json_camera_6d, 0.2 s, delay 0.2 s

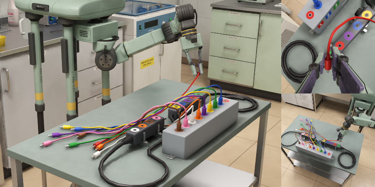R 235 -95 1940, 21 98 0, -98 21 -3, 14. Base. Camera 1576, 1 -94 -33
{"arm": {"position": [0.235, -0.095, 1.940], "rotation": [0.030, -0.007, -1.000, -0.977, 0.212, -0.031], "gripper": 0.014}, "base": [0.000, 0.000, 0.000]}

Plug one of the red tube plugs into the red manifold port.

{"arm": {"position": [0.255, -0.088, 1.896], "rotation": [0.204, -0.216, -0.955, -0.909, 0.321, -0.267], "gripper": 0.000}, "base": [0.000, 0.000, 0.000]}
